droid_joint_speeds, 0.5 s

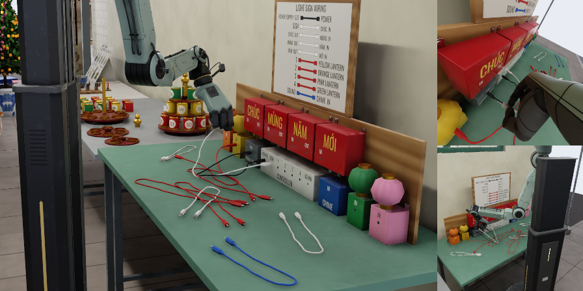R joints -68 12 85 -30 -105 129, 359 388 124, 13 25 -96, 47 -87 -16, 0, tips 23 44 129, 25 65 132, 8 54 78, -13 50 70. Torso joints 834. Base. Camera 313 -1598 546, 1 97 -23, 100 -1 2

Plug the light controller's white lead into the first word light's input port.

[0.11, 0.16, -0.20, 0.05, 0.02, 0.11, 1.00, 0.000, 0.004, -0.004, 0.000, -0.004, -0.004, 0.000, 0.000, 0.000, 0.000, 0.001, -0.002, 0.000, 0.000, 0.000, 0.000]
